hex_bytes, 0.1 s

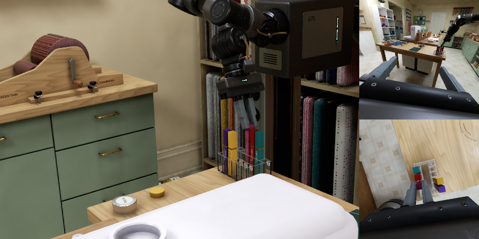R 157 403 1260, 18 93 -32, -87 0 -50, 15. L 725 307 1613, -55 7 -83, -81 16 56, 110. Camera 534, -1 29 96, 100 5 0

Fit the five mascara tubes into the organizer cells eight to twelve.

7F680281B800800800FFF800800800800800800000
